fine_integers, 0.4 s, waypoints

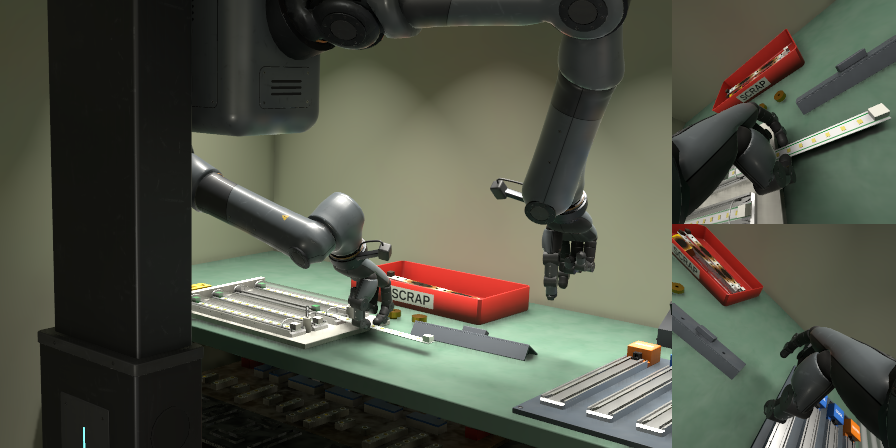R 480 -324 993, -1 0 -100, 99 16 -1, 46, tips 17 4 122, 27 89 124, 6 44 75, -13 40 66. L 404 -8 878, -4 0 -100, -98 -20 4, 5, tips 18 -30 108, 25 -58 109, 6 -44 65, -13 -42 58. Base. Camera -889 -1035 1331, 75 64 -16, 65 -76 2
48048,-32435,99256,-20257,-23891,122,4615,1686,363,12231,2743,8883,12359,560,4374,7463,-1313,4046,6620,40438,-822,87833,24086,-19747,-509,465,1848,-2979,10808,2492,-5780,10885,560,-4408,6538,-1348,-4227,5765,0,0,0

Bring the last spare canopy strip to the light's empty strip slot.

48093,-32391,99268,-20260,-23892,134,4622,1661,371,12304,2781,8799,12376,560,4391,7436,-1346,4019,6552,40426,-602,87525,24105,-19744,-591,1395,1842,-2242,10798,2602,-6684,10883,560,-4408,6738,-1348,-4127,5865,-1,0,5
